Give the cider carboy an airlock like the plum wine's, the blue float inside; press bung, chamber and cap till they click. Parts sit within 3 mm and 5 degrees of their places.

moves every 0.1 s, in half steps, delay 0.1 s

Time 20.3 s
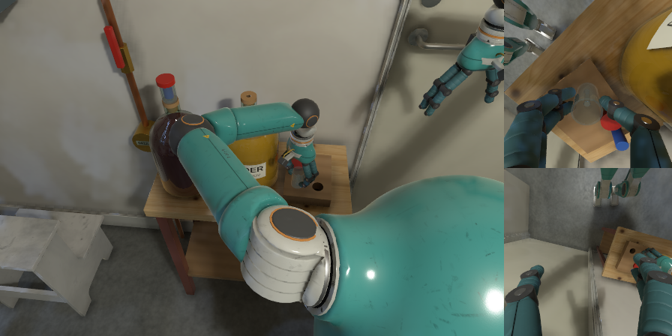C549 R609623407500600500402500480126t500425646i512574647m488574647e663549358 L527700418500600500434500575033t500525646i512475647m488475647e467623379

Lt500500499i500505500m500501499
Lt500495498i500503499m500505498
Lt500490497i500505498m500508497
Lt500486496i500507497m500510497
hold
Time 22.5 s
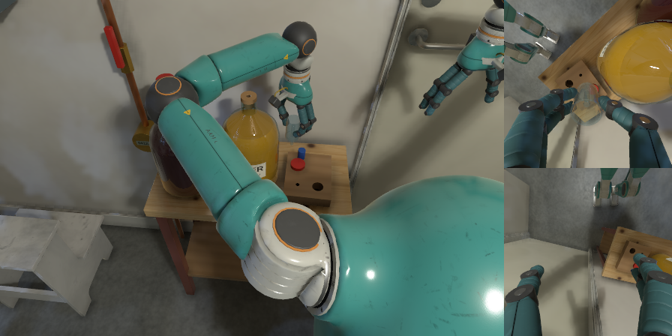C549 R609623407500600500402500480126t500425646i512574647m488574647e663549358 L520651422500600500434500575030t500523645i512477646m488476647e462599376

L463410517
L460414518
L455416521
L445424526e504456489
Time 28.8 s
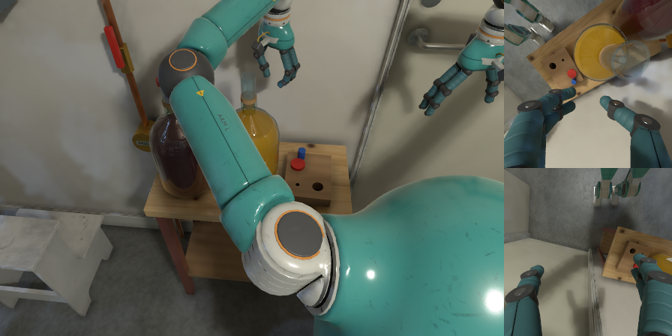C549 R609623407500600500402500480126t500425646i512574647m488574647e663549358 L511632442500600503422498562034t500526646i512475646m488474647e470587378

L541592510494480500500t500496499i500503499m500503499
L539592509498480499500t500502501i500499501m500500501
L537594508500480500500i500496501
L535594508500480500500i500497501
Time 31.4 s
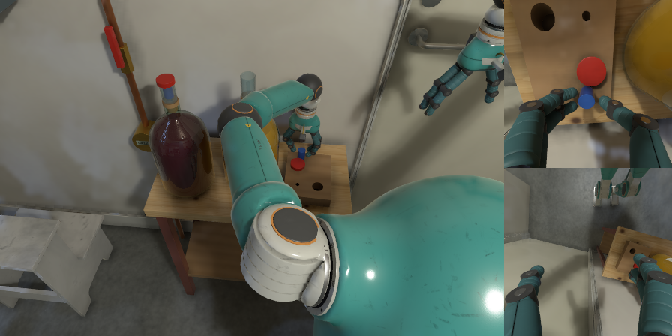C549 R609623407500600500402500480126t500425646i512574647m488574647e663549358 L532701447500600500403500523031t500524646i512477647m488477647e490623389

Li500505500
Lt500495500i500505500m500506500
Lt500495500i500505500m500506500
Lt500495500i500505500m500506500
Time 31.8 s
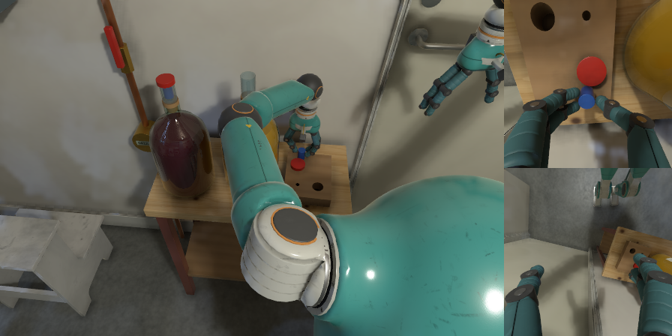C549 R609623407500600500402500480126t500425646i512574647m488574647e663549358 L532701447500600500403500523021t500519646i512481647m488482647e491624389

Lt500495500i500505500m500506500
Lt500499499i500501499m500502499
Lt500495498i500503499m500503498
Lt500492497i500505498m500505498
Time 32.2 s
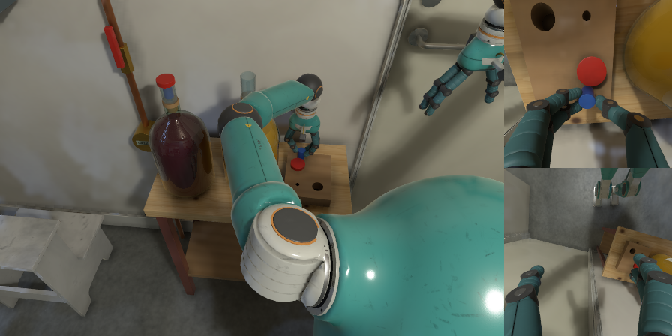C549 R609623407500600500402500480126t500425646i512574647m488574647e663549358 L532701447500600500403500523017t500518646i512483647m488485647e490624389

Lt500490496i500506498m500507497
hold
Li500507498
Lt500492497m500507498
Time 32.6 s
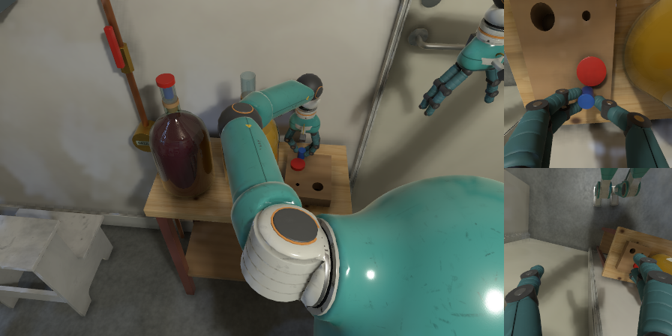C549 R609623407500600500402500480126t500425646i512574647m488574647e663549358 L532701447500600500403500523014t500516645i512483647m488485646e490624389

hold
hold
L500490500
L498474499e493478502
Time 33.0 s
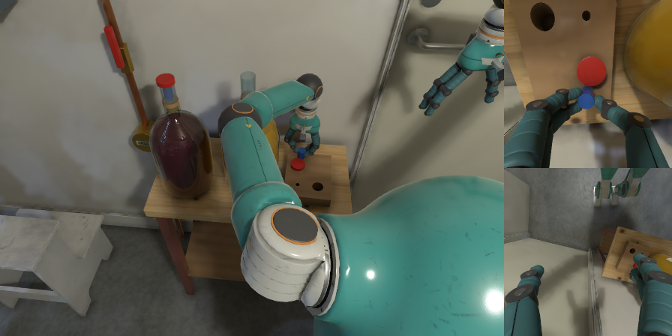C549 R609623407500600500402500480126t500425646i512574647m488574647e663549358 L532701447500600500403500523014t500516645i512483647m488485647e490624389

L496452499
L494432500
L483414501500508500500
L473404497498516499500
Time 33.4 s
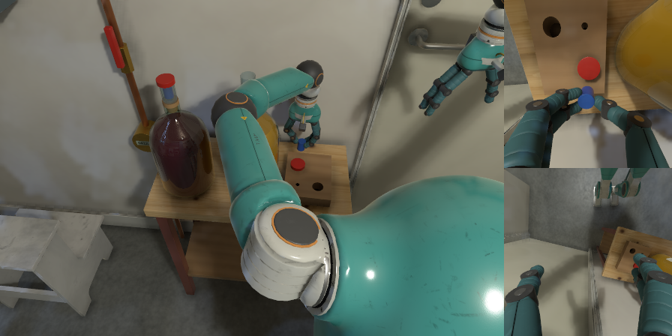C549 R609623407500600500402500480126t500425646i512574647m488574647e663549358 L531689447500600500403499524014t500516645i512483647m488485647e488617389

L469398498498518499500
L469398498500518500500
L469398498500518500500
L469398498500518500500
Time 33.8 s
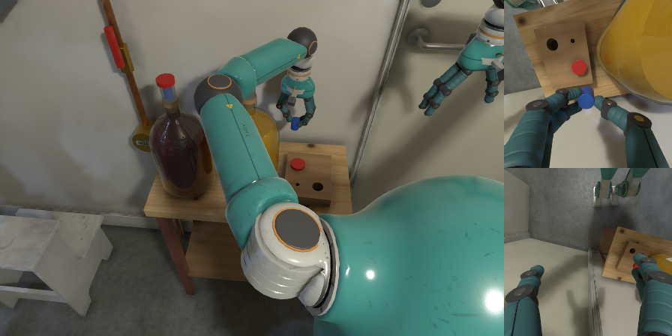C549 R609623407500600500402500480126t500425646i512574647m488574647e663549358 L524666446500600500407500537014t500516645i512483647m488485647e481605387

L468398496504516499500
L466400493511516499500
L466400493513518500500
L465400490513518500500
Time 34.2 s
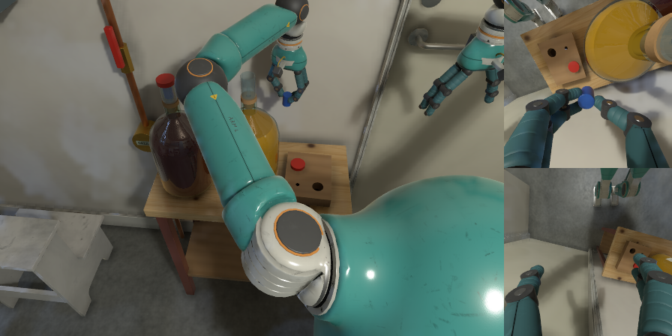C549 R609623407500600500402500480126t500425646i512574647m488574647e663549358 L517644445501600506413498549014t500516645i512483647m488485647e475594383

L466400489513518500500
L460404487510518501500
L453410484506516502500
L442422478497516503500
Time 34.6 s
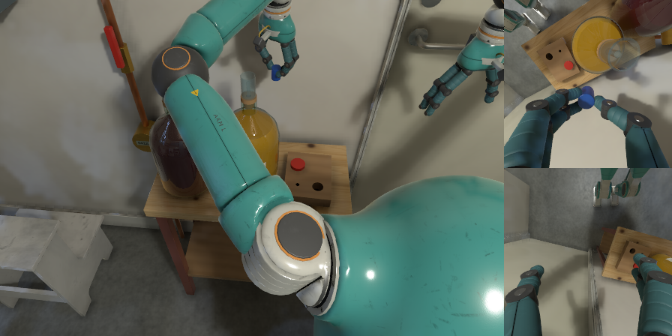C549 R609623407500600500402500480126t500425646i512574647m488574647e663549358 L509622443502599514420493560014t500516645i512483647m488485647e468584376

L437452473491518503500
L437482473489518503500i500508497
L450498479489518503500
L468506487491516503500
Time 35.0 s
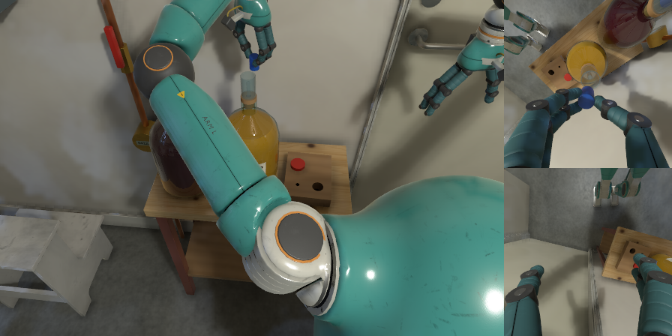C549 R609623407500600500402500480126t500425646i512574647m488574647e663549358 L495613437501600508429495571014t500516645i512484647m488485647e463580371

L487506496493510502500
L496502499
hold
hold
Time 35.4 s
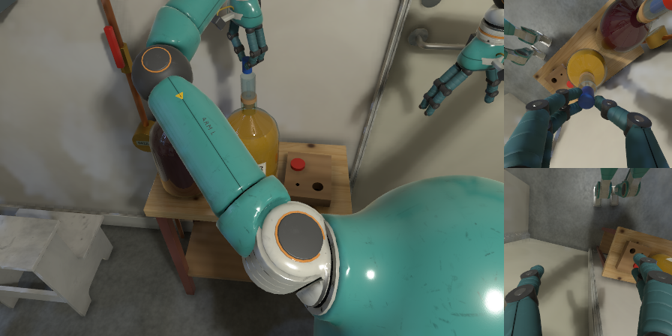C549 R609623407500600500402500480126t500425646i512574647m488574647e663549358 L492614436501600504434498575014t500516645i512484646m488485647e462581371

hold
L502506501
L504514501497500501500
L501522503496500501500
L501526503494500498500
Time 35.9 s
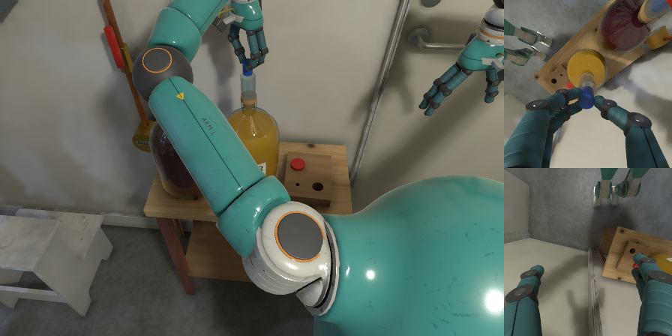C549 R609623407500600500402500480126t500425646i512574647m488574647e663549358 L493616436500600502434498575014t500516645i512484646m488485647e463581371

L501524503494500498500
L499520502496500501500
L499514502
L500508500498500499500
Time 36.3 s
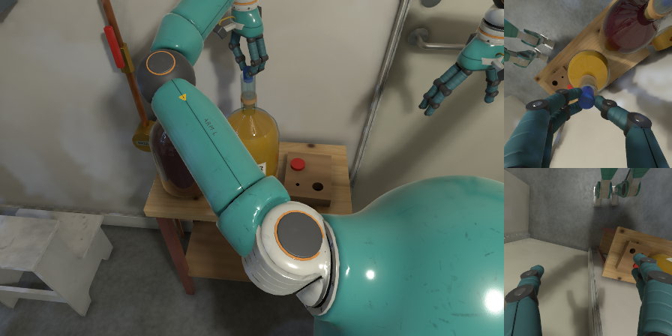C549 R609623407500600500402500480126t500425646i512574647m488574647e663549358 L493621436501600499434501575014t500516645i512484646m488485647e463584372

L500502500
hold
hold
Lt500494498i500506498m500505498
Lt500498499i500502499m500502499
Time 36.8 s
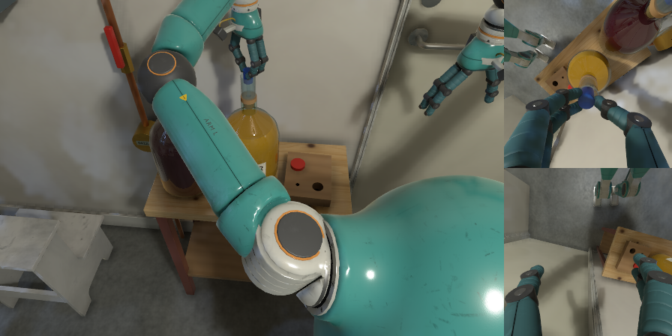C549 R609623407500600500402500480126t500425646i512574647m488574647e663549358 L493621436501600498434502575014t500516645i512484646m488485647e463584373

Lt500501500i500499500m500499500
Lt500502500i500498500m500498500
Lt500503500i500497500m500497500
Lt500504500i500496500m500496500
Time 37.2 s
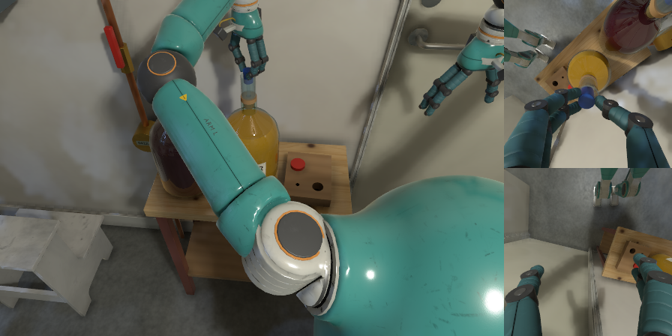C549 R609623407500600500402500480126t500425646i512574647m488574647e663549358 L493621436501600498434502575018t500518645i512482647m488483647e463584373

Lt500505500i500494500m500493500
Li500496500m500495500
Li500498500
hold
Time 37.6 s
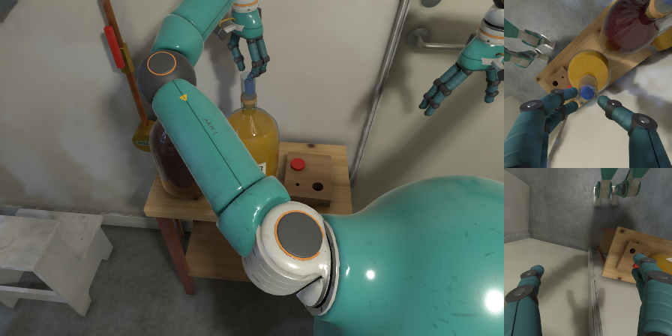C549 R609623407500600500402500480126t500425646i512574647m488574647e663549358 L493621436501600498434502575029t500523645i512477647m488478647e463584373

Lt500501500
hold
hold
hold
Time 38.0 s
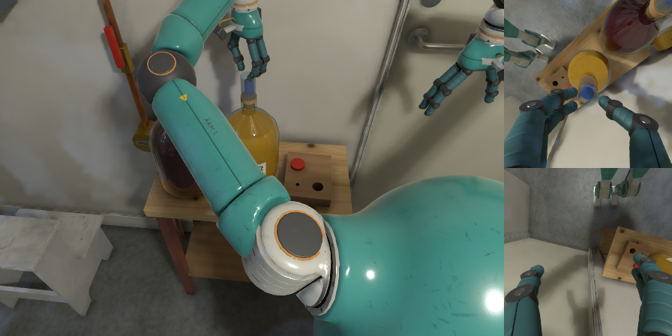C549 R609623407500600500402500480126t500425646i512574647m488574647e663549358 L493621436501600498434502575030t500524646i512477647m488477647e463584373

hold
Lt500502500i500498500m500498500
Lt500510500i500490500m500490500
Lt500518500i500482500m500482500
Lt500524500i500475500m500475500
